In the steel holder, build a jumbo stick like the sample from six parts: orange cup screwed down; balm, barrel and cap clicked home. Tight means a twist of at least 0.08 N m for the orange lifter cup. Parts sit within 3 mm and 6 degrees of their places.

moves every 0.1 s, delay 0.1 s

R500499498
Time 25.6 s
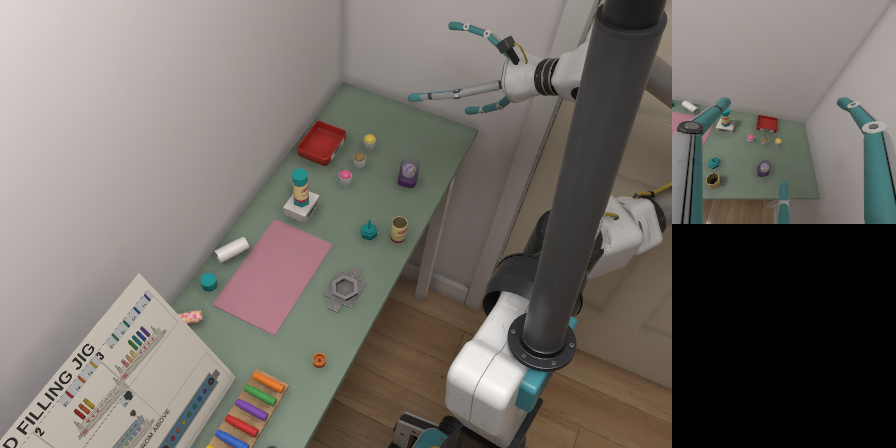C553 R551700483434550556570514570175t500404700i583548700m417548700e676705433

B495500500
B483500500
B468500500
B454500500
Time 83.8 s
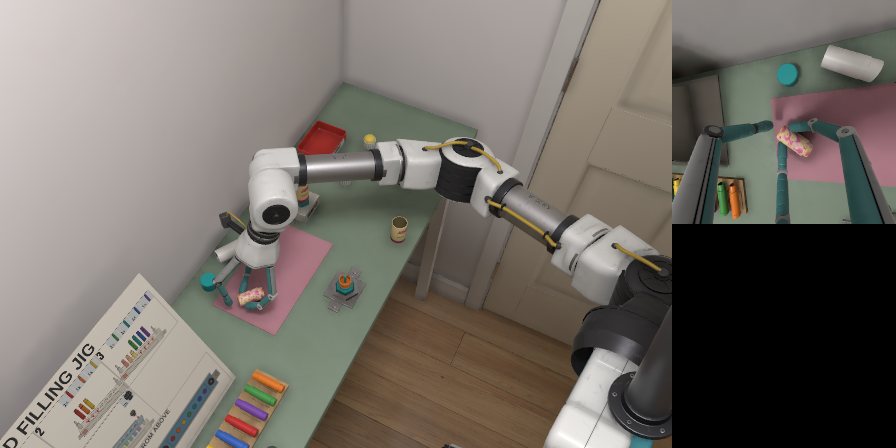C553 R453780409472595488586530541028t500474700i516506697m484507697e558720443

R500509499
R500509499
R500506499
hold
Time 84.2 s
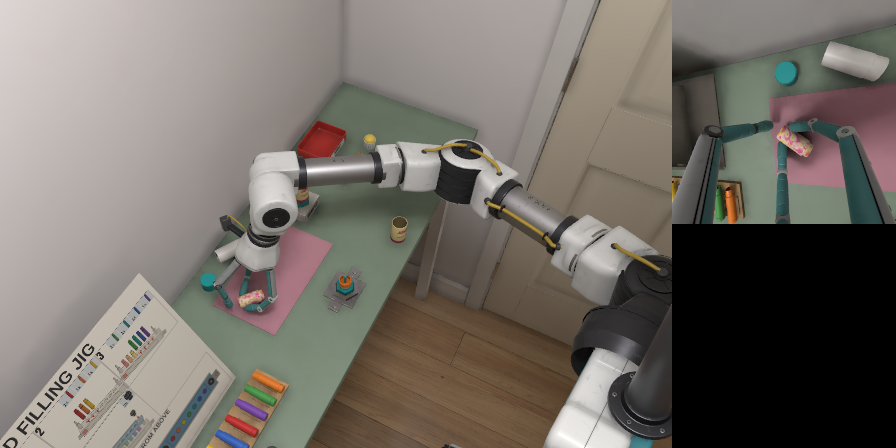C553 R452783409472595488586530541028t500474700i516506697m484507697e558721443

hold
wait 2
Ri506504500m494504500
Ri505503499m495503499
Rm495503499
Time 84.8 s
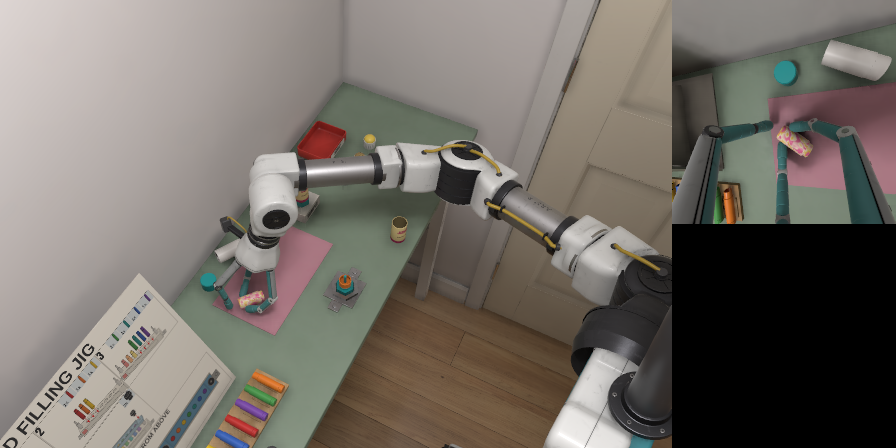C553 R452783409472595488586530541029t500474699i517507697m483507697e558722443

Ri506504501m494504501
Ri503503502m497503502
Ri501503502m499502502
Ri499501502
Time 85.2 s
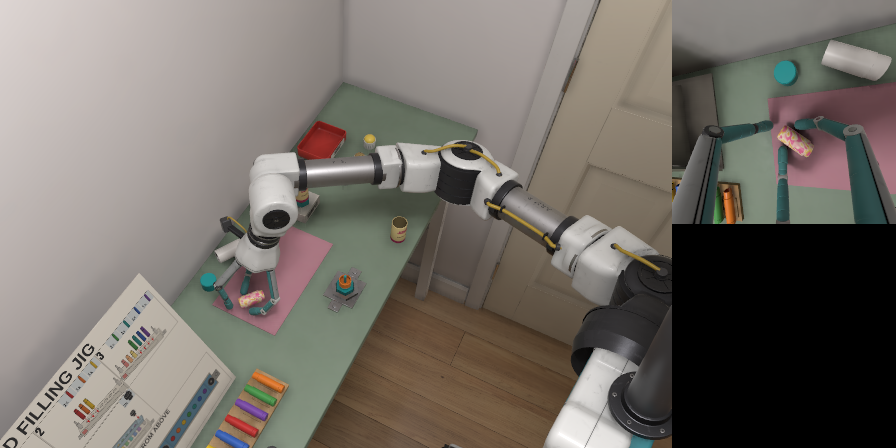C553 R452783409472595488586530541041t500474700i524512698m475512698e558722443

Rm501501501
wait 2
R499499498502500496500i498500500m502499500
R497499497504500491500t500504499i495498499m504497499
R494499496507500485500t500501500i499500500m501499500
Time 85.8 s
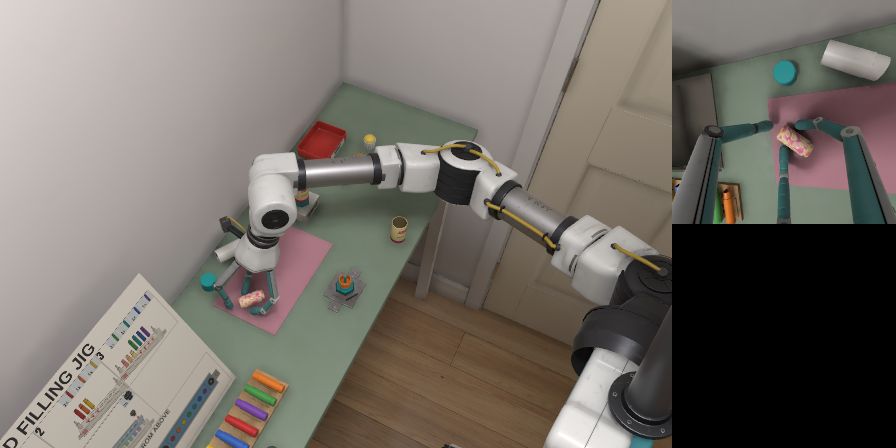C553 R452784410474596488586529541039t500475699i522513699m477513699e558722443

R492498495509500482500t500499500
R492498494510500480500
R492498494510501479500
R494498495509501481500
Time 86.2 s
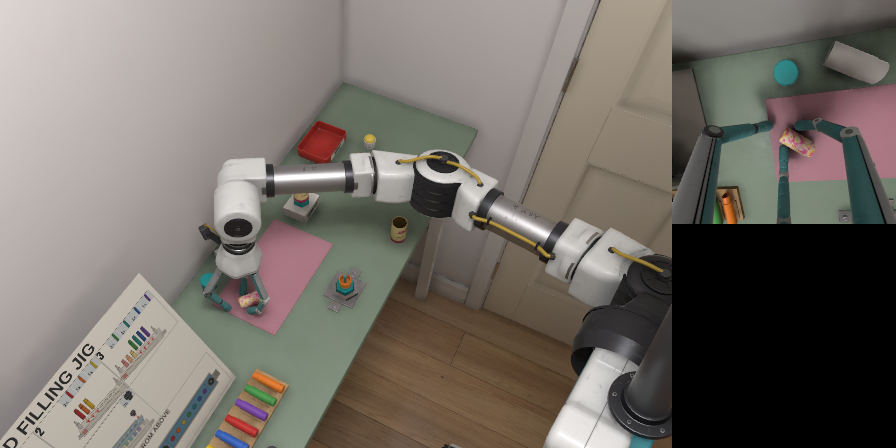C553 R451784409494600497590507543038t500475699i522513699m478512699e545716431

R495497496507501485500
R498498497505500491500
hold
R501499499
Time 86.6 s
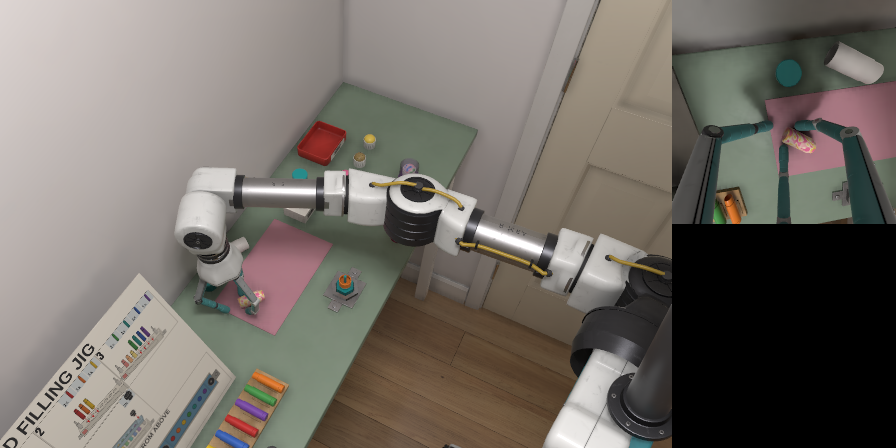C553 R450784408510599504590489542038t500474699i522513699m478512699e533711413

hold
hold
hold
Ri486491497m514492497
Ri483490494m518490494
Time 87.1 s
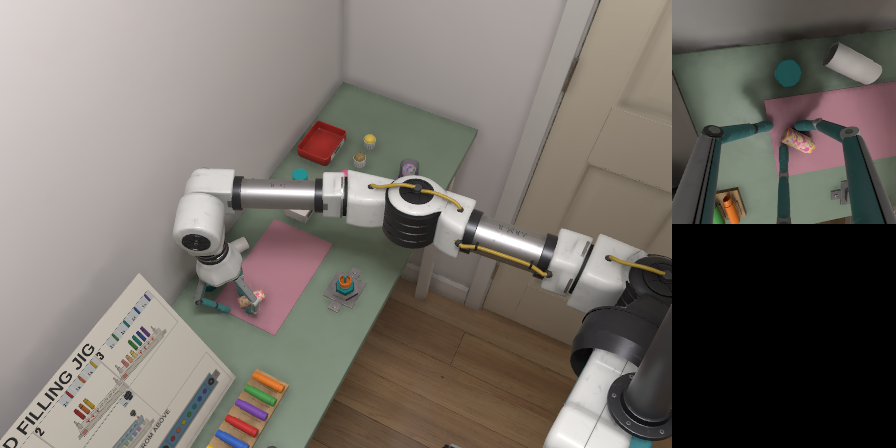C553 R450784409510599505590489542038t500474699i522513699m478512699e533711412

Ri483490493m518490493
Ri481493493m519494493
Ri481497494m519497494
Ri482498495
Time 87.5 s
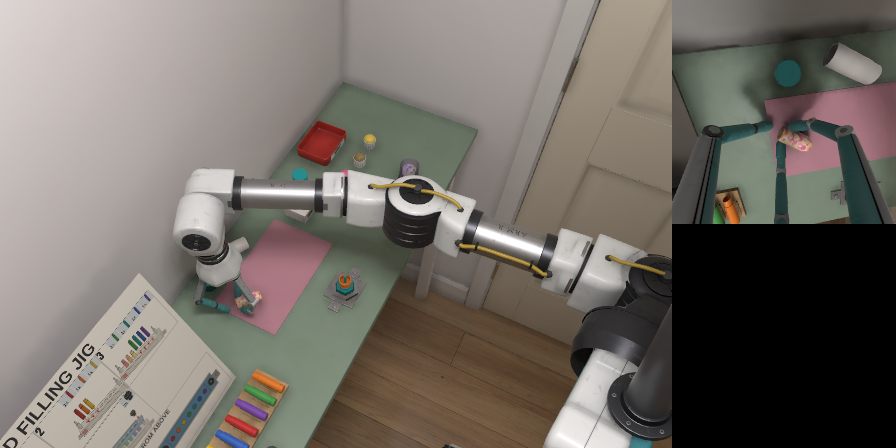C553 R450784409510599505590489542026t500474699i516504697m484504697e533711412

hold
hold
hold
R500483498500500501500
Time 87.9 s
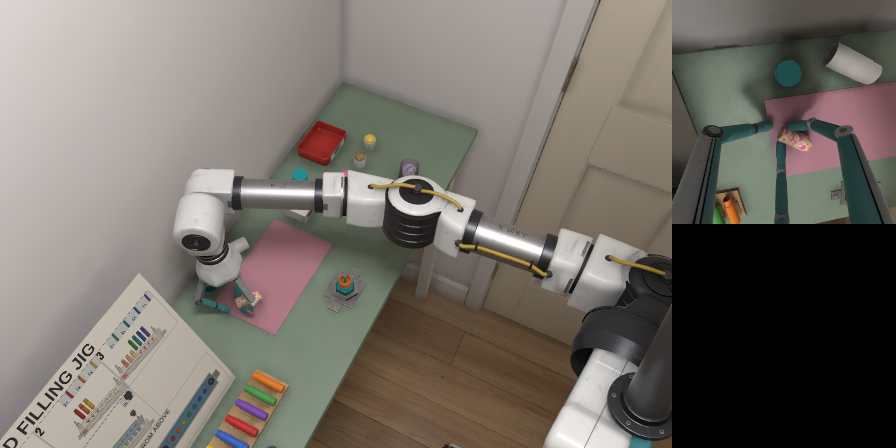C553 R450784409510599505590489542026t500474699i516504697m484504697e533711412

R499466497498500504500
R499449496495501512500
R502442495492501520500
R509446497489501527500
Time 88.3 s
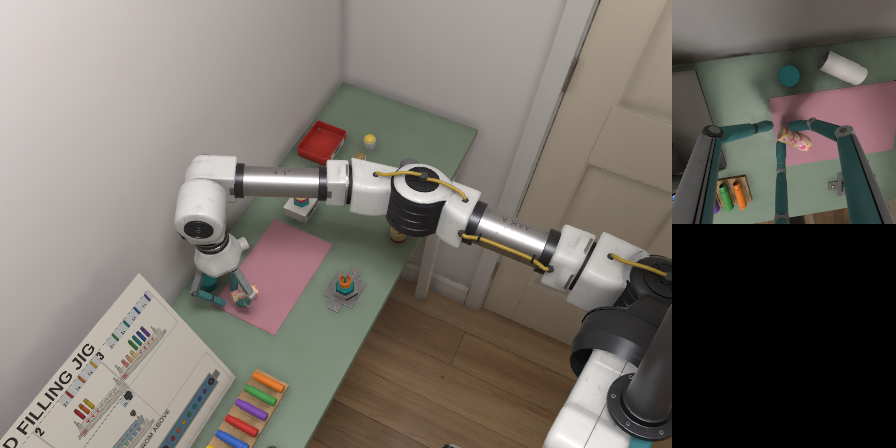C553 R449774408503600502591496542026t500474699i516504697m484504697e535708415

R518454499487501531500
R528463501485501533500
R539469504483500536500
R550474507482500538500
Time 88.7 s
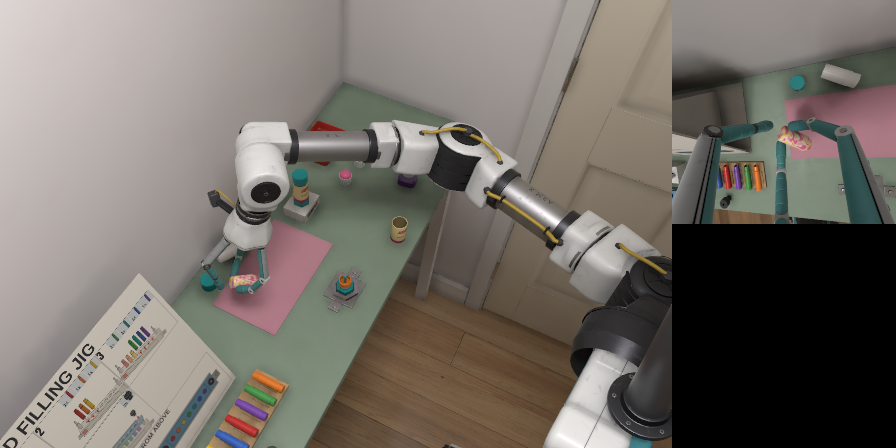C553 R452759407469595489586533539026t500474699i516504697m484504697e554708440

R562478512481500540500
R572482515481500541500
R576488517482500539500
R577495516483500536500e645539506
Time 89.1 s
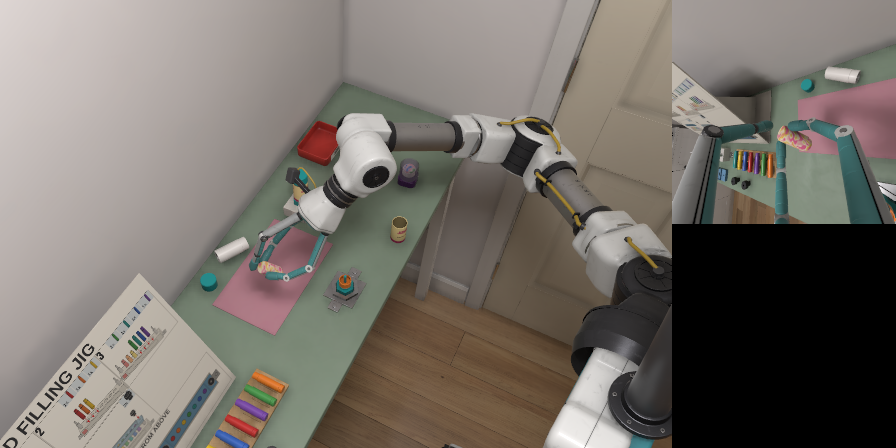C553 R469750410432568472562573528026t500474699i516504697m484504697e592723461

R566502515486500530500e624526493
R553508513489500523500
R541511512492500518500
R535514511493500515500
